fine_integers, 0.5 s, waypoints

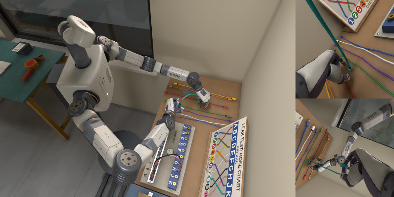R 534 -37 259, 77 51 -39, -56 83 -3, 1, tips 18 36 106, 19 57 108, 6 45 63, -10 43 55, -22 42 51. L 699 117 32, 4 5 -100, -75 66 0, 16, tips 15 -25 125, 15 -69 126, 6 -43 74, -10 -40 66, -21 -39 60. Base. Camera 454 -670 1203, -10 58 -81, 100 6 -8
53360,-3652,25927,-5978,18922,3597,63,1820,3556,10600,1864,5736,10806,642,4501,6306,-979,4309,5547,-2177,4207,5087,69890,11686,3186,-12750,28075,484,1623,1463,-2502,12455,1498,-6906,12556,637,-4345,7429,-1013,-4022,6635,-2121,-3875,5982,0,0,0

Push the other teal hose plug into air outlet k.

53351,-3657,25937,-5822,18922,3561,0,2076,6052,8800,2435,3144,8714,644,4427,6268,-990,4332,5516,-2121,4168,5126,69021,10956,2295,-12769,28059,627,1612,1461,-2514,12455,1481,-6849,12577,631,-4356,7452,-1017,-4028,6631,-2093,-3868,5988,0,1,1
